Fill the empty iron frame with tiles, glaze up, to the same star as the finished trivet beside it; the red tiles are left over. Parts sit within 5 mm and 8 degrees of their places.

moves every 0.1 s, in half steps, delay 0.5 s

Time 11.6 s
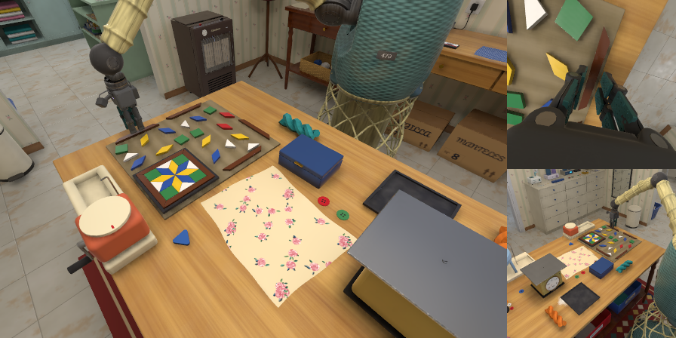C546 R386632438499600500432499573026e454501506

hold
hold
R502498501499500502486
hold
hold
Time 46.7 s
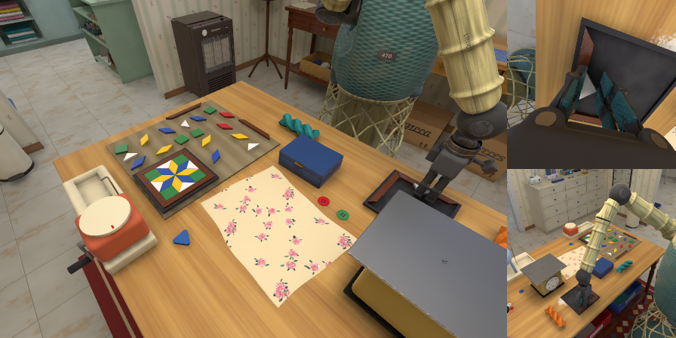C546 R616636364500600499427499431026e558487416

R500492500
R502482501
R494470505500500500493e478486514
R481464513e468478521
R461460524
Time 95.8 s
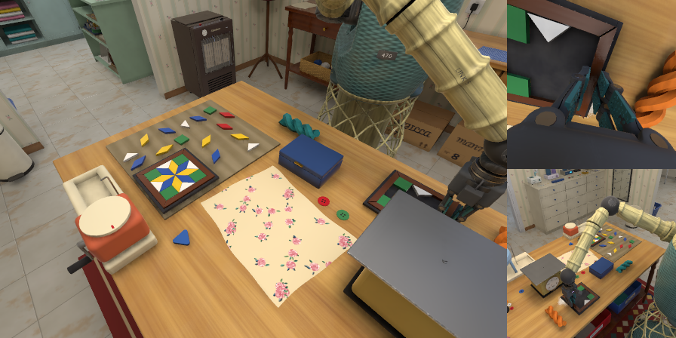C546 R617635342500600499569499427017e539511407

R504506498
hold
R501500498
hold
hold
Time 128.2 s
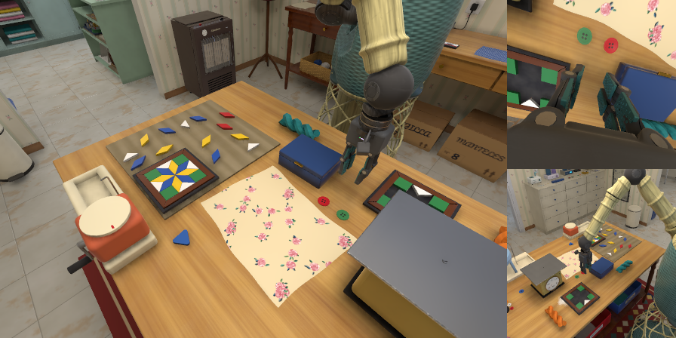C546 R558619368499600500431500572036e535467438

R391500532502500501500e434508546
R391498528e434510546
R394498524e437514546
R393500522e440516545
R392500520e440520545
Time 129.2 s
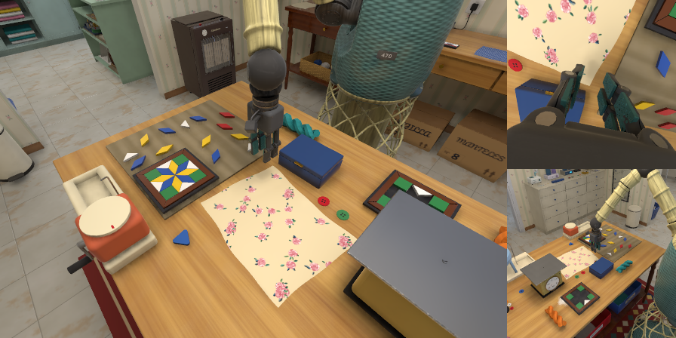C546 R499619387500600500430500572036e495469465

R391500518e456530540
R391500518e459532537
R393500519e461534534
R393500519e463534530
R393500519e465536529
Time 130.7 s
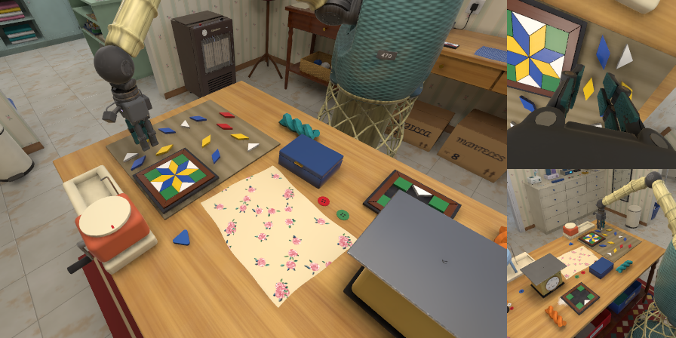C546 R410622404499600500428499570036e458499493

R493506500
R501502498
hold
hold
hold
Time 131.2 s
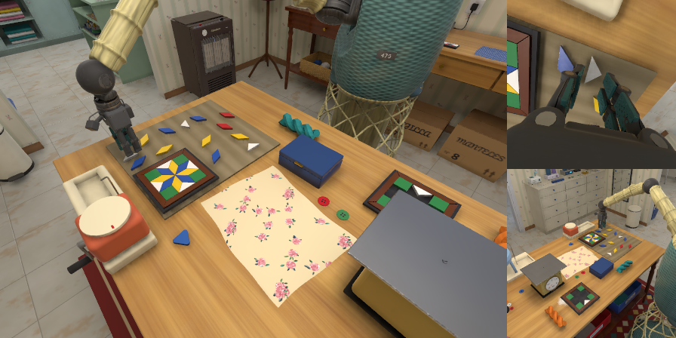C546 R391632409500600500428500569036e452512493

hold
hold
R504496498
hold
hold
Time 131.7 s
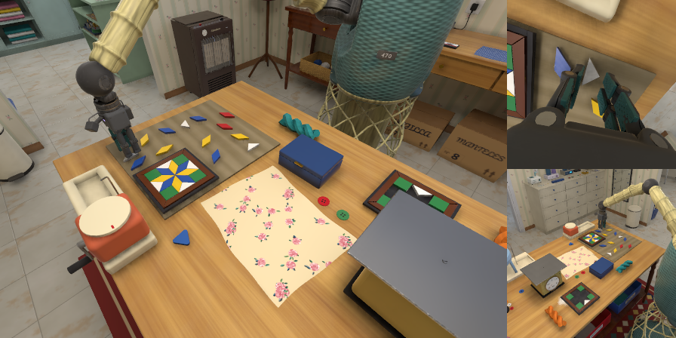C546 R391633409499600500428499569036e452513493

hold
R503506502
R504516501
R503520500
R501514498
R500506500
R500502500500500500486
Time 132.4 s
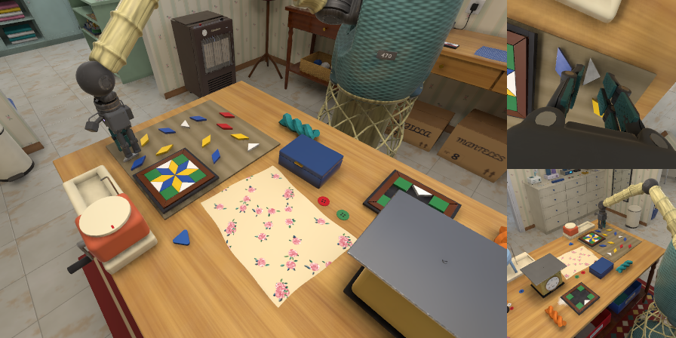C546 R391633408499600500428499569036e452513493

hold
R503498500
hold
R503496500
R501486498500500500494
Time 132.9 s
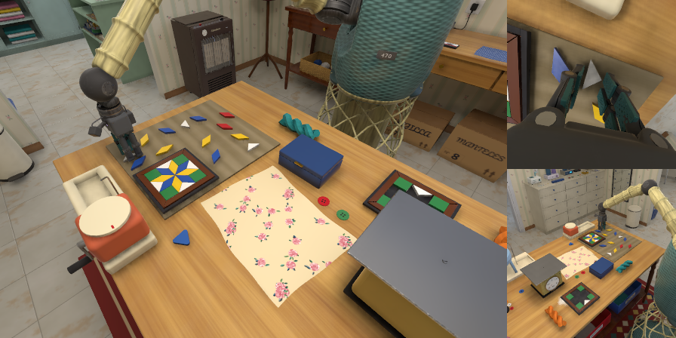C546 R391637409499600500428499569036e451515491

R504474498
R521464495
R543456492
R568448485e519448511
R591442477e526440509
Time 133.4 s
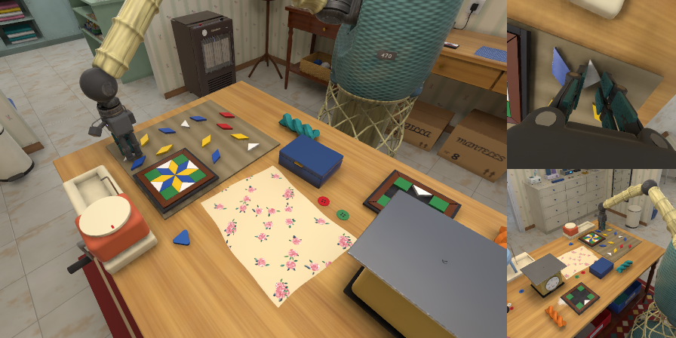C546 R391637409499600500428499569026e451515491

R612450472e534434497
R627462468501502498500e537438487
R631478466
R633488466
R633496466e541456463
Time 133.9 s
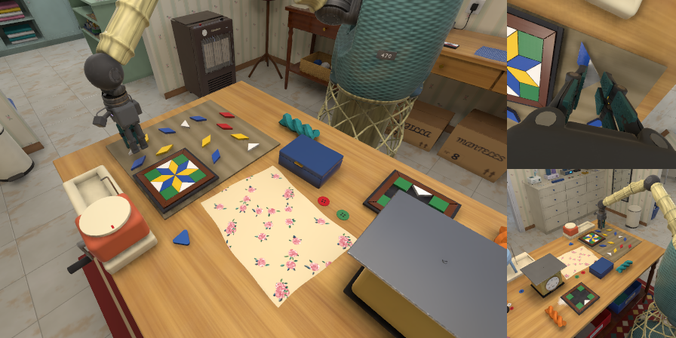C546 R402626406499600500428499569026e454506494

R633496466e542462459
R633498466e548462454
R635500467501502498500e552464449
R635500467e554468445
R635500464e558470443
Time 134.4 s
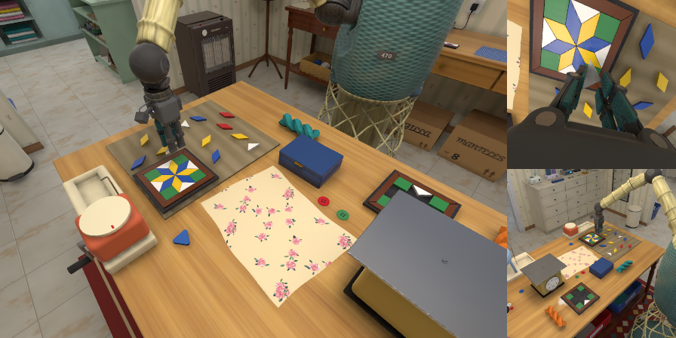C546 R437618396499600500429499570026e466489488

R633500466498500499500e564472442
R633500466498502499500e567474442
R636498465e569478442
R635498464e571484440
R633500466e574486442
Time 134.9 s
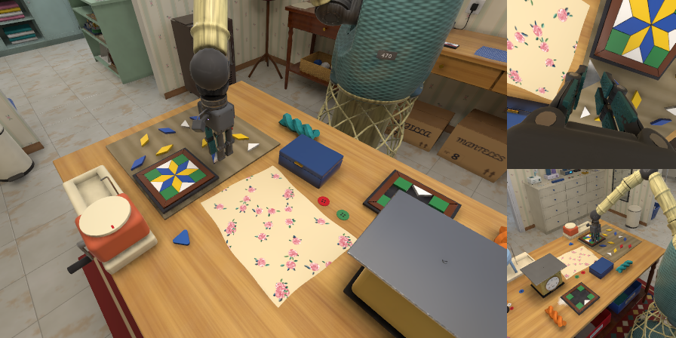C546 R474618387499600500429499571026e480478475

R633502466e577490442
R632500464e579494446
R631498462501502498500e580496447
R633498463e582498448
R633498463e584500452
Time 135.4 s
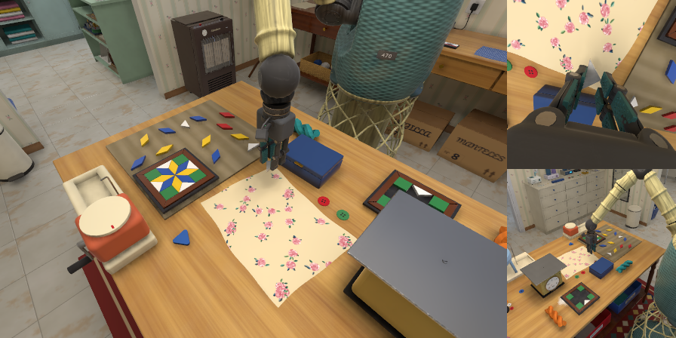C546 R511618377499600500430499571026e500470458

R632500464498500499500e583504456
R635502464e585508458
R633502463e584512459
R630506463498502499500e583516461
R629514465e586524459
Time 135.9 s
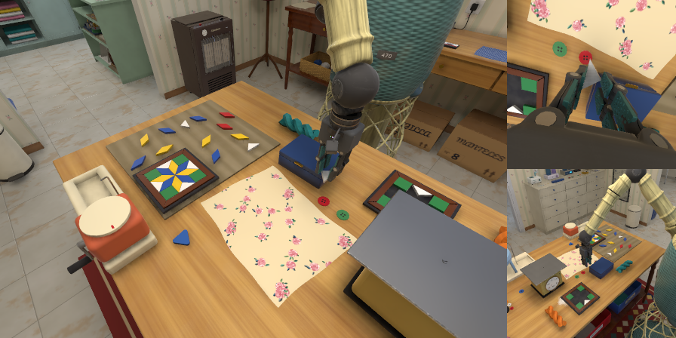C546 R548618367499600501431499572026e523468442

R626524465e588532457
R615538467e580542457
R600550471
R574546479e547546462
R553536484e513542468
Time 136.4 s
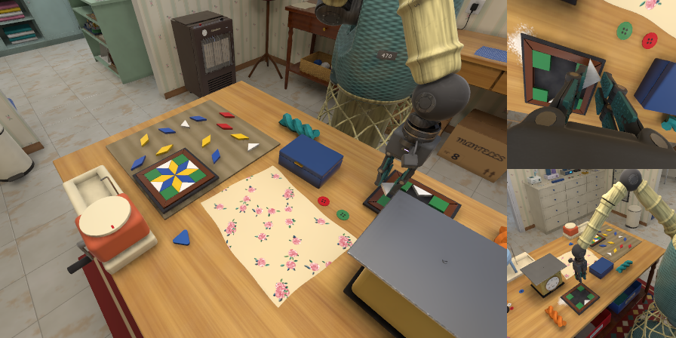C546 R581619358499600500431499572026e548471430

R530524489e494532478
R516514495e488522486
R507506497e486512492
Re485508494
hold
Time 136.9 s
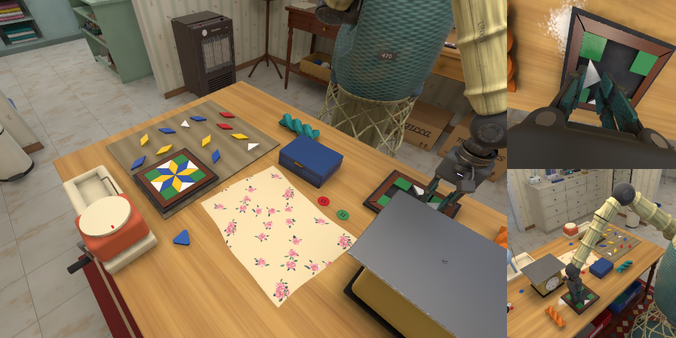C546 R612630350499600500431499572026e569482418

hold
hold
hold
hold
hold
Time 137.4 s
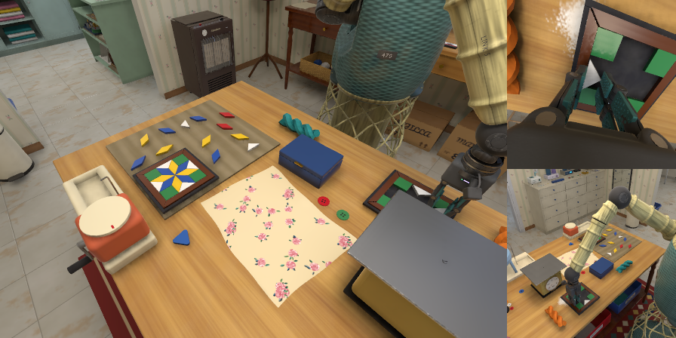C546 R615633348500600499431500572026e566488414

R498500503
hold
hold
hold
R500504500500502500500
R500506500
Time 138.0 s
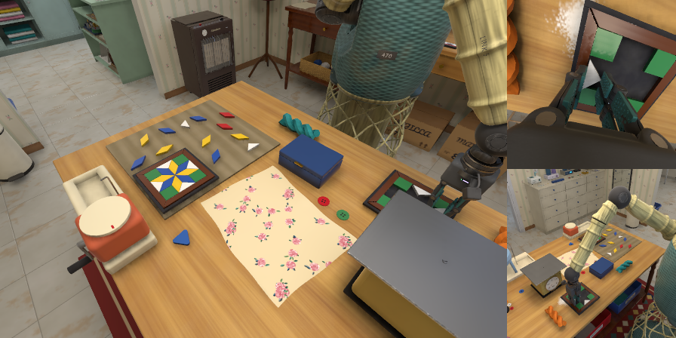C546 R615633349500600499431500572026e566488414

R500508500
R500508500
R501508498
R504506495
hold
hold
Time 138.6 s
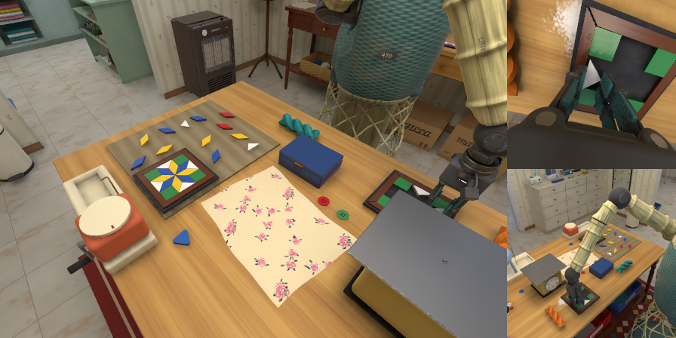C546 R615634349500600499432500573026e566488414

R500500500
hold
R500500500500500500510
R500500500500500500507
hold
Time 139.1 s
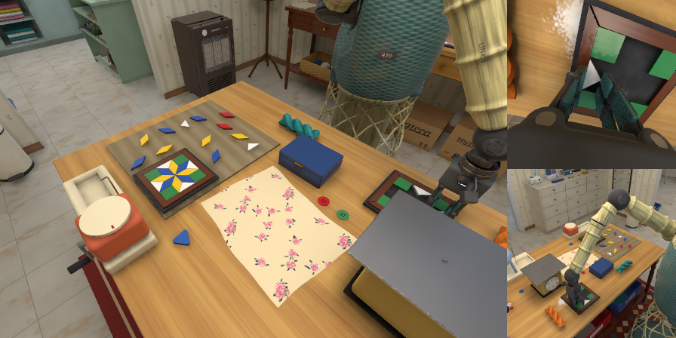C546 R615636348500600499432500573026e567489413

hold
R500498500
R500488500
R499476502500500500503
R486470505500498500500
R470464511500494500500
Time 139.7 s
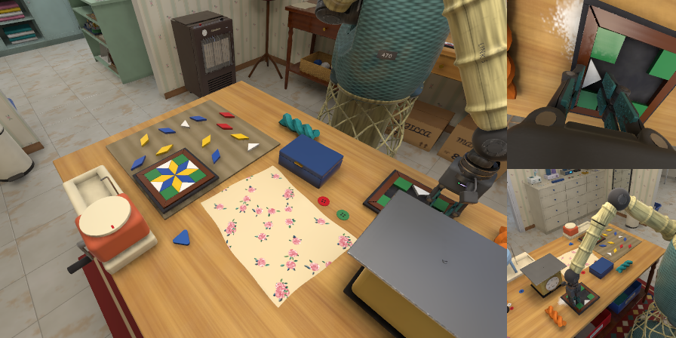C546 R615636348500600499432500573033e567489413

R449440520503490500500e438460534
R431418524503486500500e418448549
R416442531500484500500e416458545
R409480533500484500500e419476533
R408500532502482501500e423488528
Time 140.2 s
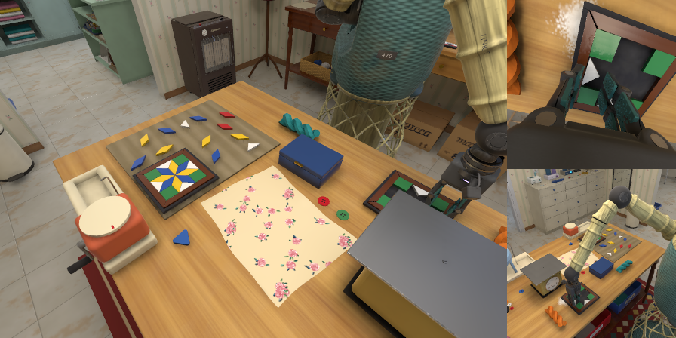C546 R614632348500600499431500573036e565486415

R405502533502482501500e423492531
R405500535500482500500e423492535
R407498534500482500500e424494537
R408498532502482501500e424496537
R408500532502482501500e425500539
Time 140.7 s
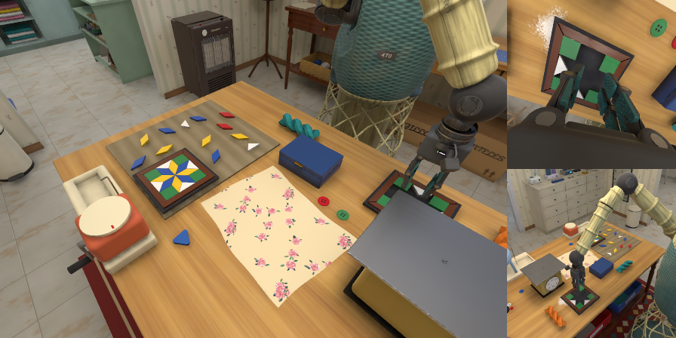C546 R594618356500600499423500563036e546476426

R407500534500482500500e427500543
R407500534500482500500e427502546
R415500530502484501500e434504544
R424500527502486501500e442506539
R443500521502490501500e457504533
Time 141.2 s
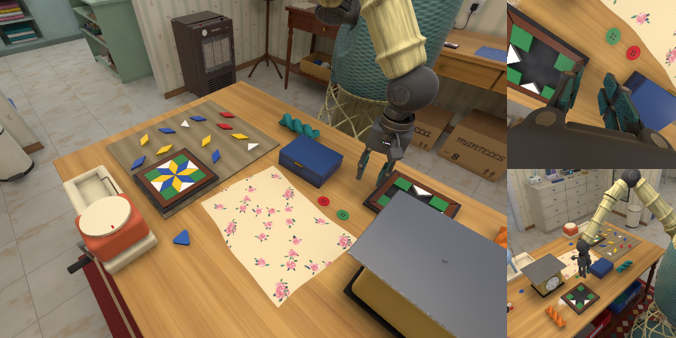C546 R571618364500600499413500550036e524474436

R459500515499492502500e471502523
R477500508
R488498503502498501500
R494500501502498501500
hold
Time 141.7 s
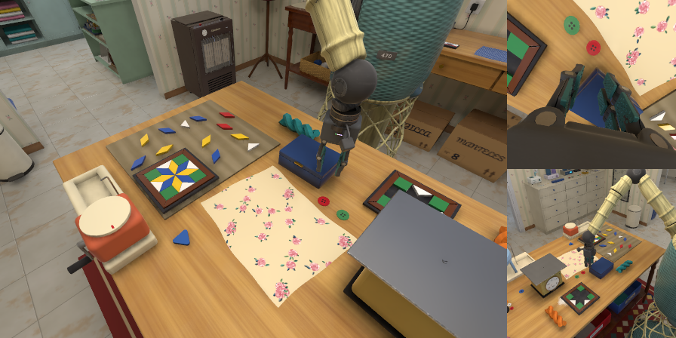C546 R544619373500600500406500534036e504475448

hold
hold
hold
hold
R503498500
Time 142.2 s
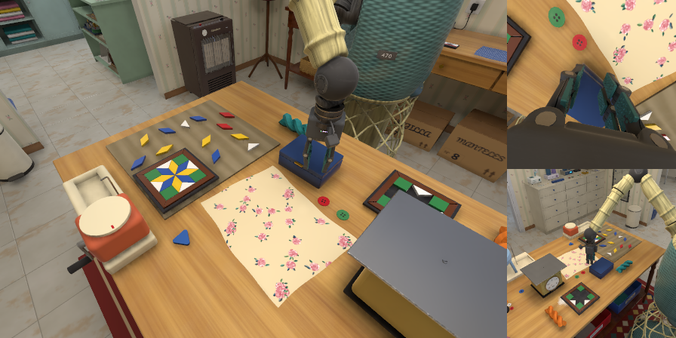C546 R537619376500600500405500530036e499476452

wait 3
Re515490496
Re544474490
Re562464486
Re568466485
Re568468485
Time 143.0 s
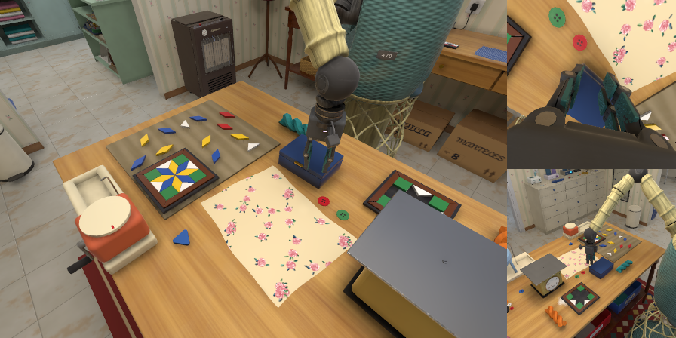C546 R537618376500600500404500530036e500476452

Re567474486
Re567476486
Re564480487
Re561482487
Re559486486
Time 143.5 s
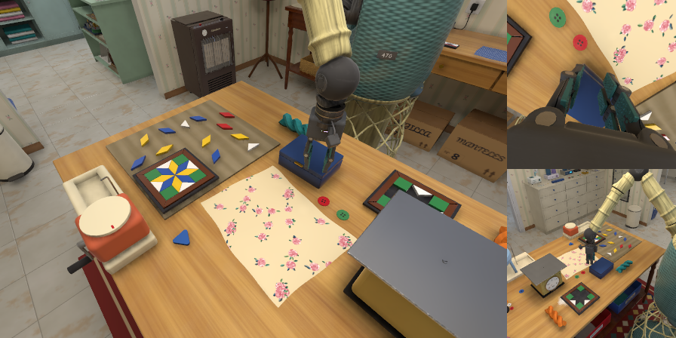C546 R538618376500600500404500529036e512469449

R500500500e550490489
Re526494494
hold
hold
hold
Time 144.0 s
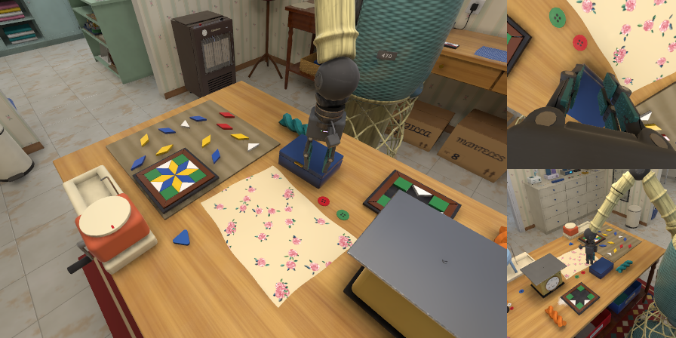C546 R537618376500600500404500529036e529463445

hold
R489500509500498500500
R472500519500494500500
R451500531500490500500
R436500540500486500500
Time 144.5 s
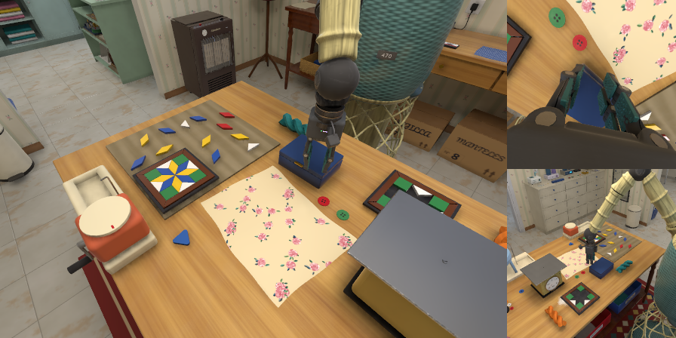C546 R537618376500600500404500529036e536461444

R426500551500484500500
R417500556500482500500
R413500556500482500500
R413500556500482500500
R415498557500482500500
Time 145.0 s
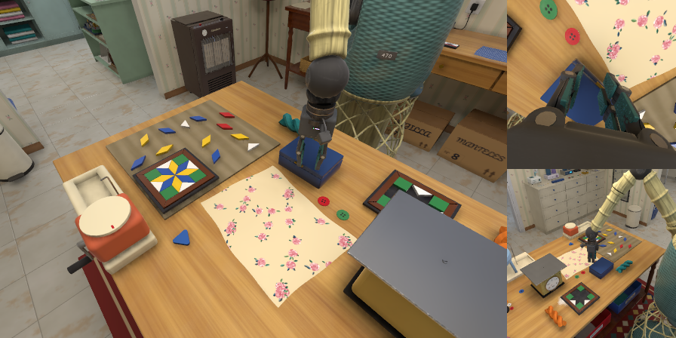C546 R531619380499600500403499525036e531461447

R415498557502482501500e433504562
R415500557500482503500e437508563
R413500556500482503500e440508565
R416498555502482501500e442510567
R416498555500482500500e442512569
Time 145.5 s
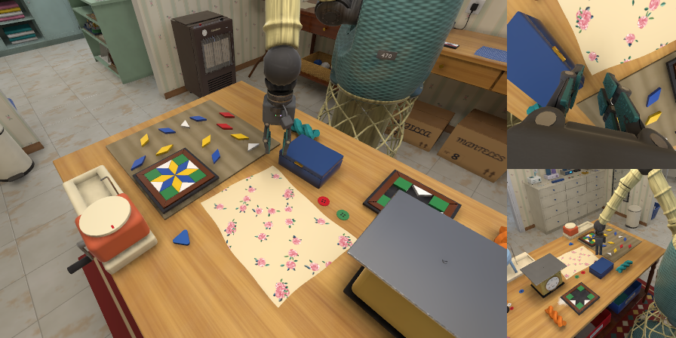C546 R508619394500600499400500509036e512460461

R413500556500482500500e446514572
R413500556502482501500e448518571
R416500555500482503500e452520574
R415502557500482503500e455524573
R415506557500482500500e457528570
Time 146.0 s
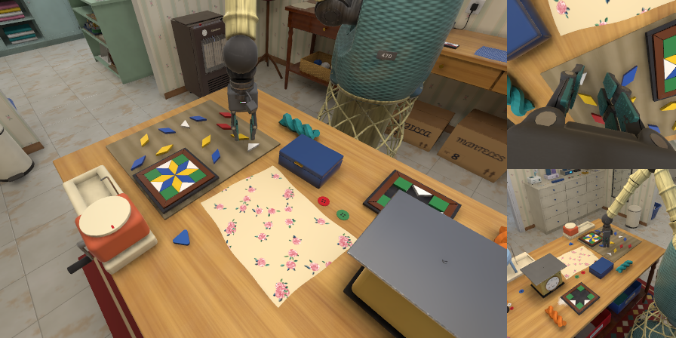C546 R484618410500600499400500491036e493463480

R416512555500482500500e456532567
R415518552500480503500e458536561
R420526553500482503500
R429530547502484501500
R436534540502486501500
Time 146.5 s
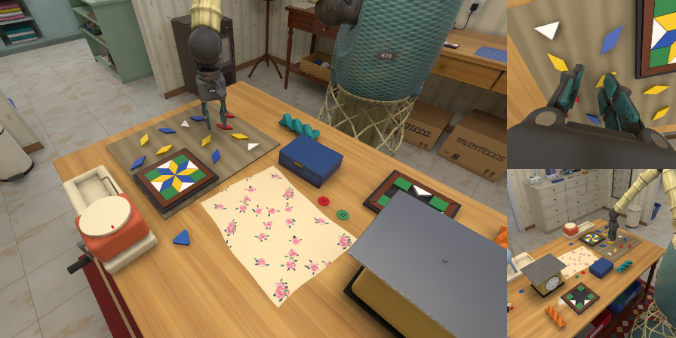C546 R460619426500600499404499474036e478468501

R451534531500488503500
R466530523499492502500
R481522513500496500500e485522511
R490514507502498501500e490514503
R496506502
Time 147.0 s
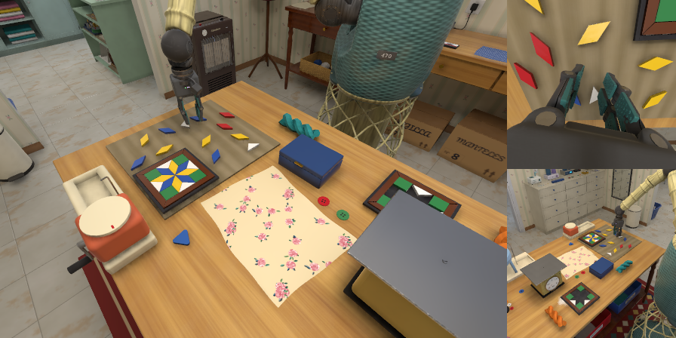C546 R437625442500600499410500457036e466479519

hold
hold
hold
hold
R502508501
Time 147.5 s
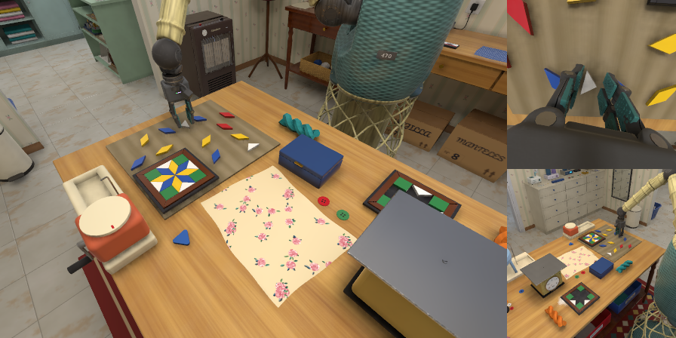C546 R428633448500600500413500451036e461487523

R502518501
R501520498500498500500
R501516498
R502508501
R502502501499500502485
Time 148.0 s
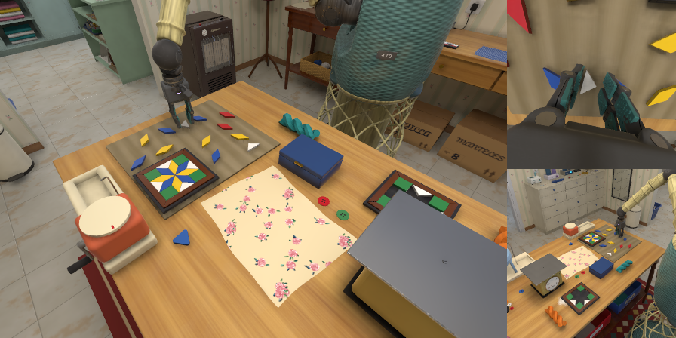C546 R428633448499600500413499451036e461487523

hold
hold
hold
R503496500
R503488500500500500494
